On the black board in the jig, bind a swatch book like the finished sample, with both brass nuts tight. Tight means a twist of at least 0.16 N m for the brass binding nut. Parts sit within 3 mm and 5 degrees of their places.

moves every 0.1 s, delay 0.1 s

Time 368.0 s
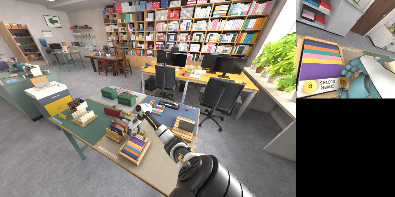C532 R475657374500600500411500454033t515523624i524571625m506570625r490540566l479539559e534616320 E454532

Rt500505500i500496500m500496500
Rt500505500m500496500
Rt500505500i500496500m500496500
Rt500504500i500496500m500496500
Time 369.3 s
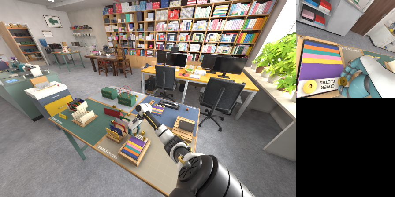C532 R475657374500600500411500454017t515530625i524563626m506561625r490540564l479539558e534616320 E454532

R500498499500525500500t501508498r500500497
R501498498500538500500i499496499l501501498
R501498498501547500500t502509498i499495499m500496499r500500497l500501498
R500499498501553500500t504510498i499494498m499494498l500501498
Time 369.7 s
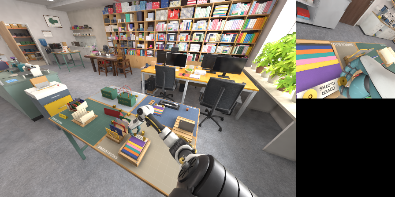C532 R475657374500600500401500483016t512531624i524563626m506561625r490540561l479539555e543618316 E454532

R499499498500554500500t504510497i499494498r500501497l500500498
R499499498500554500500t504511497l500501498
R499499499501554500500
R498499499501554500500t504511497r499501499l500501499
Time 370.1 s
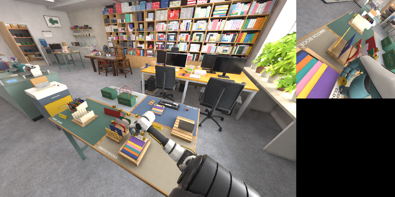C532 R475657375500600499415500553015t513531624i524562625m506560625r490541558l479540552e547626304 E454532

R498499499500555500500
R499499499500556499500
R498499499500558499500i498494498r500501499l500501499
R498499500500559499500
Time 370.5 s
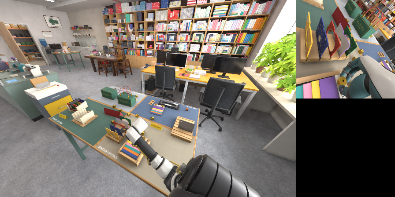C532 R475657375499600500476500597014t514531624i524562625m505558625r490542557l478541551e528635291 E454532

R498498500500559499500t505512497m501499499r500501499
R498498500500557499500
R497498500500549499500
R497498501500538499500
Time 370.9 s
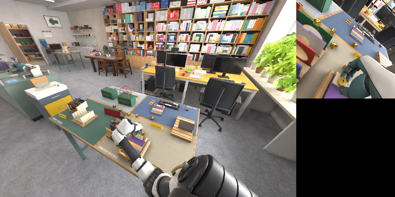C532 R476658375499600500561500579014t513531624i523562625m506558624r490543556l478542551e504631292 E454532

R497498501500521499500
R498498501500508499500
hold
hold
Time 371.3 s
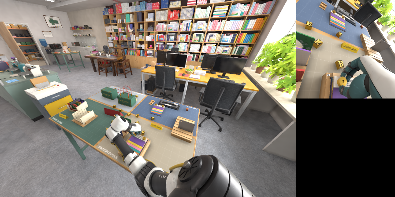C532 R476658375500600501580500561014t513531624i523562625m506558624r490543556l478542551e500629295 E454532

R498498501500491500500t505509498i500496499m500499500
R498498501499480500500t501503500i500499500
R498498502499465500500t500499500i500501500m500501500
R498498501500454500500t500497500i499503500m500504500
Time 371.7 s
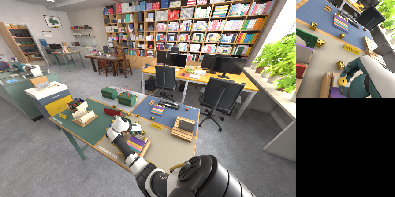C532 R476658375500600500572500570015t513530625i524562625m506558624r490543556l478542551e502630293 E454532

R498498500500448500500t500495500i500506500m500506500
R499498498500447500500t501493499i500507500m500512500r500497503l500499501
R500498498500447500500t502495499m500509500r500498506l501498505
R500499498500448500500t502498500i500503500m500505501r500499505l501497505
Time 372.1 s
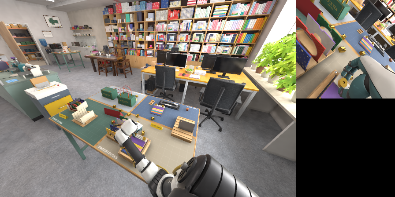C532 R475657375500600500512500599028t513524625i523568625m506566625r490542556l478542551e517635289 E454532

R500499499500447500500r500500503l501498505
R499499499500447501500r500500502l500499504
R499498498500447501500r500500502l500500503
R500499498500447500500r500500502
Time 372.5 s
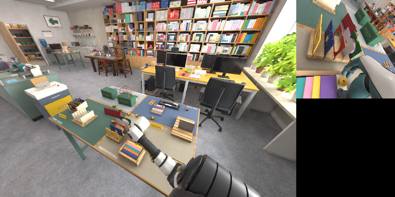C532 R475657375500600500435500576034t515522624i523571625m506571625r490540563l479539558e543629300 E454532

R500499499499447500500r500500502l500500501
R500499500499448500500r500500502
R500499500499447500500r500500502
R500498500499448501500
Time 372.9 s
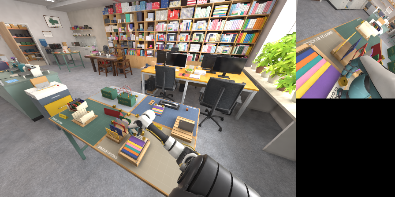C532 R475657374501600501402501522034t515522625i523570625m506571625r490540565l478539559e547622310 E454532

R499498499499455501500
R499498498499465501500
R499498498500479500500
hold
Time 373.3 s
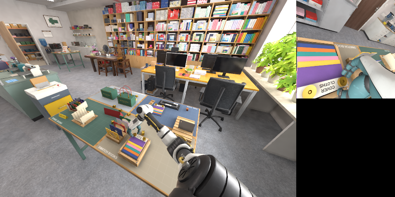C532 R475657374500600500408500461034t515522625i523571625m506572626r490540566l478539559e537617319 E454532

R501498498
hold
hold
hold
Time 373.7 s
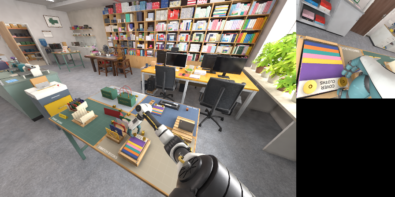C532 R475657374500600500411500454034t515522625i523571625m506572626r490540566l478539559e534616320 E454532

Rt500505500i500496500
hold
Rt500505500i500496500
Rt500505500i500496500
Rt500505500i500496500
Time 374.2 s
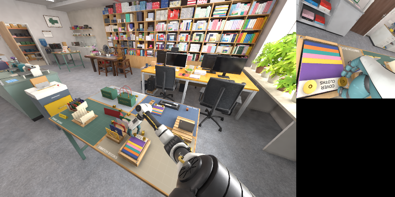C532 R475657374500600500411500454027t515527625i523567625m506572626r490540566l478539559e534616320 E454532

Rt500504500i500496500
Rt500501499i501500500m500498499
Rt500505498i500498499m500496499r500500499
Rt501509497i499496498m500494498r500500497l501501498
Rt501511497i499495499m500493498l501501497
R500498499500502500500r500500497
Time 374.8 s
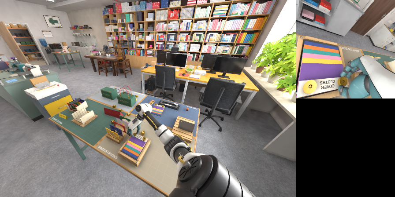C532 R475657374500600500411500454023t515530624i524564625m506572625r490540565l478539559e534616320 E454532

R500498499500514500500r500500497l501500498
R500498499500528500500r500500497l501500498
R500498498500541500500i499494498r500500497l500500498
R500498498500548500500t503509498i499493498m500499500r500500497l500500498
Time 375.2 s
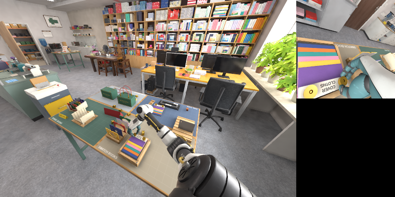C532 R475657374500600500402500479018t514532624i524564626m506565624r490540561l479540555e543619316 E454532

R499498498501552500500l500500498
R499498500501554500500t504509498m500499500r500501498l500501498
R498498502501554500500t504509498m500497499r500501498
R498499503500554500500
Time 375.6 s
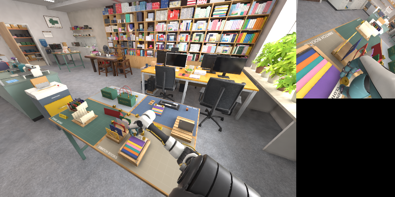C532 R475657374500600500408500540016t515533624i525562625m506566624r490540558l479540553e548624307 E454532

R499499502500554500500t500510497r500501499l500501499
R500499502501556499500
R500499501500557498500
R500499501500559498500t498510497r499501499
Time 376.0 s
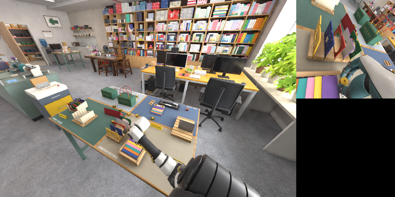C532 R475657375499600500461500592016t517532624i524562625m506564624r490542557l478541551e533634293 E454532

R500500501500559499500
R500500500500559499500
R500499500500556499500t502511497i499497499
R500498500499548499500
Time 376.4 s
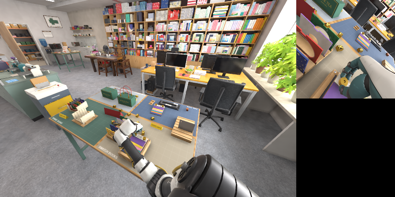C532 R475657375499600500540500592016t513531624i524561625m506564624r490542556l478542551e511634290 E454532

R501498499499535499500
R501498499499519499500t505512497r500501500
hold
hold
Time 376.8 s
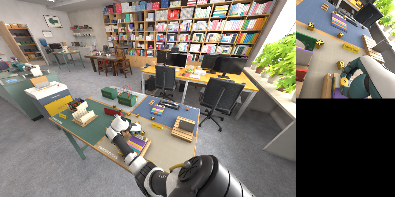C532 R475657375499600501579500561016t512532624i524561625m506564624r490543556l478542551e500628295 E454532

hold
R501498499500490499500t503507499i500499500m500499500
R501498499500479499500t500501500m500499500
R501499499499464500500t500498500i500502500m500502500
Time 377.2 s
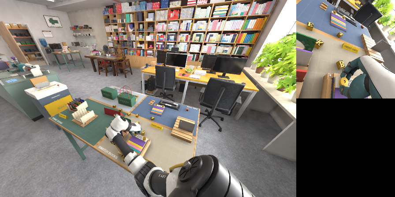C532 R475657375500600501574500567017t513531624i524561625m506564624r490543556l478542551e502630293 E454532

R501499499499453500500t499497499i500504500m500504500
R501499499500446499500t499493499i500508500m500507500r500499501l500499501
R500499498500444499500t501494499i500507500m500504501r500500503l500498504
R499499498500444500500t502496500r500499504l500499503
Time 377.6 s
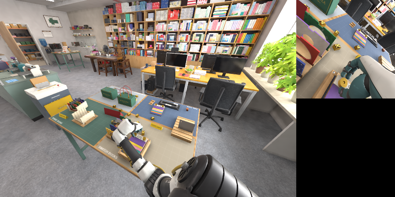C532 R475657375500600500520500598029t512525624i524567625m506569624r490542557l478541552e518635289 E454532

R499499498500444500500i500503500r500499503l501499505
R499498498500444500500t501500501m500501501r500497504
R499498498499444500500i500501501r500498504l501499504
R499499498499444500500l500500502
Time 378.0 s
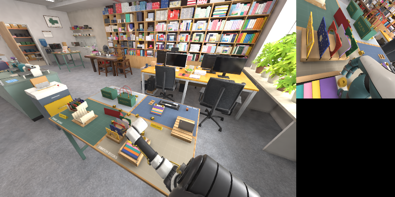C532 R475657375501600501446500584034t514522624i524571625m506571625r490540562l479539557e540631297 E454532

R499499498499446500500r500500502l500500502
R499498498499453501500t500501500r500500502
R499498499500462501500
R499498499500477501500
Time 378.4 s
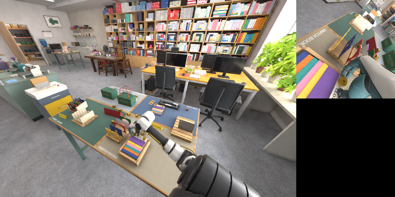C532 R475657375501600500405501532034t515523625i524571626m506571625r490540565l478539560e548622309 E454532

hold
hold
hold
Rt500506500i500494500m500495500
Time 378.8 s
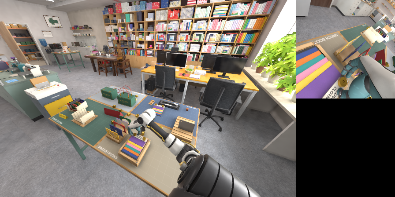C532 R475657374500600500402500518033t515523625i524571626m506571625r490540566l478539560e548621311 E454532

hold
Rt500506500i500493500m500495500
Rt500505500i500493500m500495500
Rt500505500i500493500m500495500
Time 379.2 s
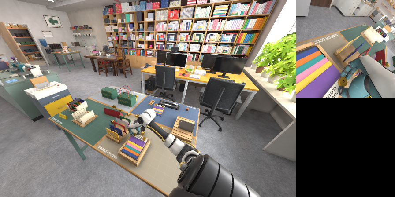C532 R475657375500600500402500518021t515529625i524564626m506566626r490540566l478539560e548621311 E454532

Rt500500499i499498500m500494500
Ri499499499m500494500
Rt500503499i499497499m500499500
Rt501509499i499493499m500499499l501500499
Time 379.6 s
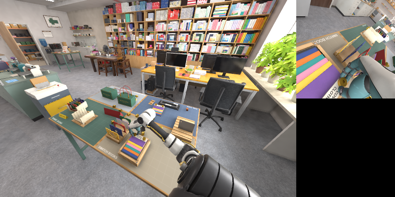C532 R475657375500600500402500518018t515528624i524562626m506560626r490540566l478539560e548621311 E454532

Rt501513498i499492498m500498498r500500497l501500497
R500499499500507500500t501512497m500497498
R500499499500519500500r500500497l501500497
R500499499500533500500r500500497l501500497
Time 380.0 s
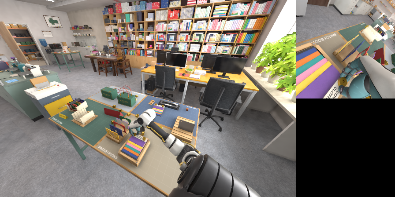C532 R475657374500600500404500530016t514530625i524561626m506561625r490540563l479539557e549622309 E454532

R499499499500545500500t503511497i499492497m500496498
R499499499500552500500t504512497i498492498m500494498r500500497l500500498
R499499499500555500500t507513497i498492498r500501497l500500498
R499499499500555499500t509513497l500500498
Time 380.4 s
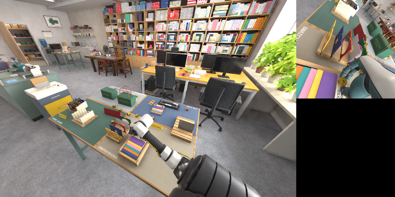C532 R475657375499600499444500583015t510531624i525560626m507560625r490540559l479539554e538632296 E454532

R499499499500556498500m499495498r500501498l500501498
R499499499500556499500t508513497i498491497
R498499499500555499500
R498499499500550499500t512513497m500499499r499501499l500501499
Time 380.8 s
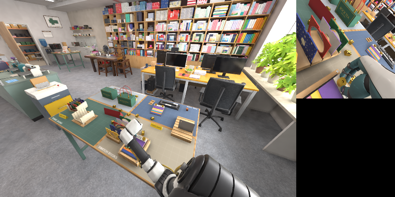C532 R476657375499600500518500598011t509532624i524560626m506556624r490541557l479540552e516635289 E454532

R497499499500542499500
R496499500500529499500t507511497i498491497m500498500r500502499l500501499
R496499501500515500500
R496499501500505500500
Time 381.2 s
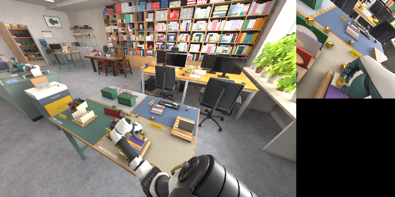C532 R476657375500600500558500582007t507536623i524560626m506555623r490542556l478541551e506632291 E454532

hold
hold
hold
hold
R496499500500490500500
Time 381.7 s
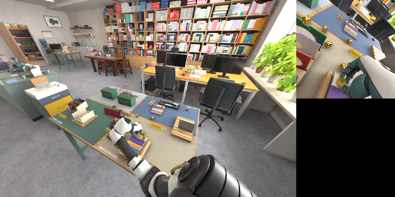C532 R476657375500600501558499581006t506536623i524560626m506554623r490543556l478542551e505632291 E454532

R496499500500479500500t509504499i499496498m500504500r500499502l500499501
R497500500499465500500t509494501i499504499m501511501r500498506l501498506
R497500501499454500500t508489501i500509499m501515502l501498505
R497499500500448501500t508489502i500509500
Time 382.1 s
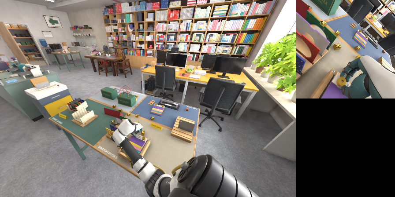C532 R475658374501600500528500596017t509531623i524563625m506562624r490541560l479540554e511634289 E454532

R498498500500447501500t505493501m500506501r500500502l500500502
R499498499500446500500t501497500r500500502l500500502
R499498499500446500500t499500500
R499498498500447501500r500500502l500500502
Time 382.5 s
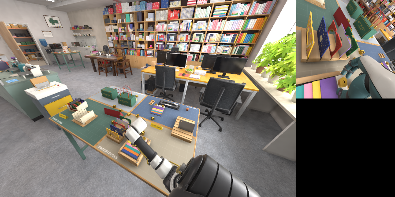C532 R475658375501600500448500586033t516523624i524571626m506570625r490541563l478539558e536633295 E454532

R499498498500447501500r500500502
R499499499500446500500
R499499499500447500500r500500501
R499498500500451501500
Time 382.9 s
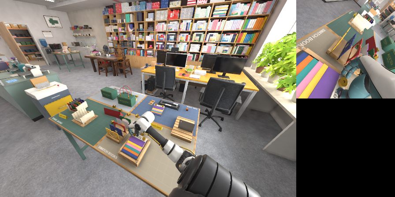C532 R474658374501600500407501538032t516524625i524571626m506570625r490541565l478539559e546625305 E454532

R499498500500457502500t498499500
R500498500499473504500
R500499499499489506500
R501499498499497505500
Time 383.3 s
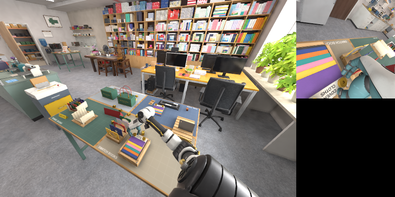C532 R474657374498600500401498490033t516523625i524571626m506570625r490541566l478539559e545619315 E454532

hold
R500500499500500501500
hold
Rt499499500
Rt500505500i500494500m500495500
